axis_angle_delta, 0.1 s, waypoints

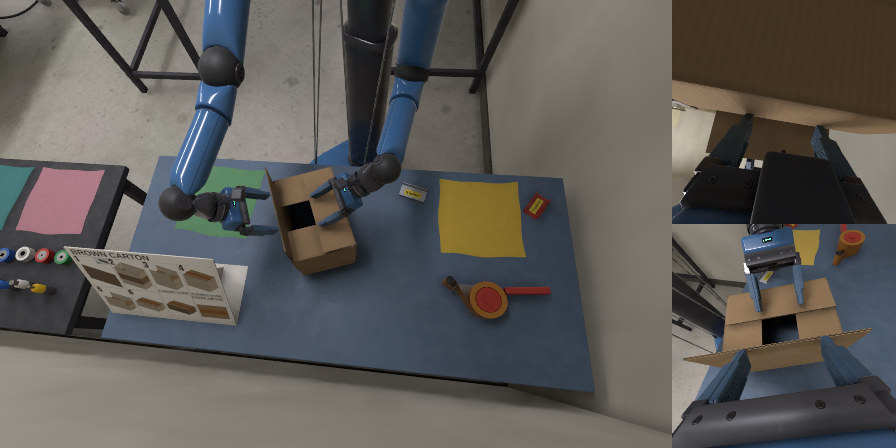R 577 43 289, -47 50 -73, 72 69 1, 94. L 484 139 218, 58 -60 -55, 72 70 0, 81. Base. Camera 755 391 1067, -28 -21 -94, -47 88 -6

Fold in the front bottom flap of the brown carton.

right position: 0.1 0.0 -0.2; rotation: -0.93 -0.32 -0.19 0.1
left position: -0.2 0.0 -0.1; rotation: 0.56 0.83 -0.08 0.3
base: 0.0 0.0 0.0
